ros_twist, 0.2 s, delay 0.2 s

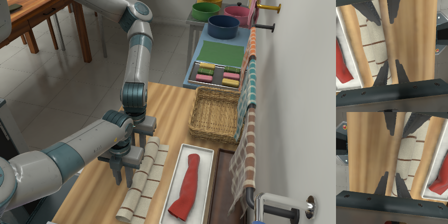R 526 -77 872, 0 -1 -100, 100 0 0, 26. L 525 60 871, 0 0 -100, -100 0 0, 25. Base. Camera 764 -516 1616, -17 73 -67, 97 25 3

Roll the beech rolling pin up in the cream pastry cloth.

right_twist: {linear: {x: 0.046, y: 0.001, z: 0.003}, angular: {x: 0.00, y: 0.00, z: 0.00}}
right_gripper: {position: 0.026}
left_twist: {linear: {x: 0.040, y: 0.003, z: 0.003}, angular: {x: 0.00, y: 0.00, z: 0.00}}
left_gripper: {position: 0.025}
cmd_vel: {linear: {x: 0.000, y: 0.000}, angular: {z: 0.00}}
